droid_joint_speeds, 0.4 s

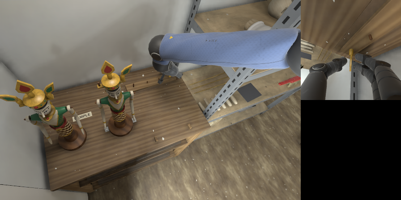R joints 84 25 -122 61 -64 -25 101, 1001 -432 54, 30 -53 -80, 86 51 -1, 21, tips 0 -22 177, 15 21 178, -15 21 178. Torso joints 767. Base. Camera 531 5 801, 41 -29 -87, -44 -89 9

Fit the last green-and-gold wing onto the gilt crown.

[-0.01, 0.01, 0.02, 0.00, 0.01, -0.02, -0.01, 0.91, 0.000, 0.013, 0.000, 0.000, -0.013, 0.000, 0.000, -0.012, 0.000, 0.003, 0.000, 0.000, 0.000]
